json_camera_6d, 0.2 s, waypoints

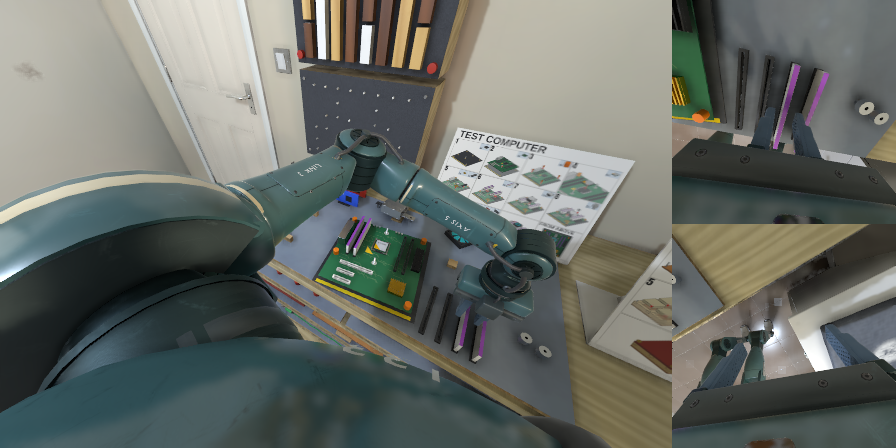R 503 323 141, 0 71 70, 69 50 -51, 110. L 288 195 483, 0 71 70, 85 36 -37, 26. Base. Head 46 44. Camera 545, 0 -71 -70
{"right": {"position": [0.503, 0.323, 0.141], "rotation": [0.721, -0.485, 0.495, 0.693, 0.505, -0.514], "gripper": 0.110}, "left": {"position": [0.288, 0.195, 0.483], "rotation": [0.519, -0.598, 0.611, 0.855, 0.363, -0.371], "gripper": 0.026}, "base": [0.000, 0.000, 0.000], "head": [0.805, 0.775]}

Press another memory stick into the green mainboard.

{"right": {"position": [0.503, 0.323, 0.141], "rotation": [0.721, -0.485, 0.495, 0.693, 0.505, -0.514], "gripper": 0.110}, "left": {"position": [0.288, 0.207, 0.495], "rotation": [0.519, -0.598, 0.610, 0.855, 0.363, -0.371], "gripper": 0.026}, "base": [0.000, 0.000, 0.000], "head": [0.802, 0.775]}
